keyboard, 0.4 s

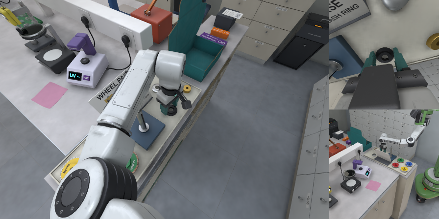R 20 492 295, 0 100 0, 70 0 71, 52. Base. Head 8 60. Camera 519, 0 87 50, 100 0 0

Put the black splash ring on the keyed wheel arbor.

> x25
